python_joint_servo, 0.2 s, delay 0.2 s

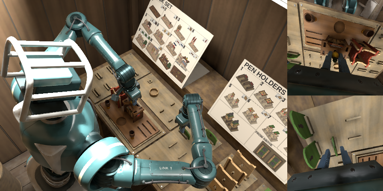R joints 77 44 -84 95 81 -88 -33, 484 -207 63, -1 0 -100, -99 10 1, 32. L joints 106 22 -107 116 -88 73 -93, 376 35 127, 12 -1 -99, 10 99 0, 20. Torso joints 370. Base. Camera -95 -573 1191, 40 45 -80, 74 -67 -1
right.servo_j([1.349, 0.764, -1.469, 1.664, 1.414, -1.534, -0.574])
right.gripper.move(0.032)
left.servo_j([1.858, 0.382, -1.870, 2.026, -1.534, 1.281, -1.628])
left.gripper.move(0.020)
torso.move(0.370)
base.move(0.000, 0.000, 0.000)

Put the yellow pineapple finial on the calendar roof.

right.servo_j([1.338, 0.758, -1.473, 1.654, 1.404, -1.522, -0.576])
left.servo_j([1.851, 0.379, -1.874, 2.025, -1.543, 1.276, -1.626])
left.gripper.move(0.000)
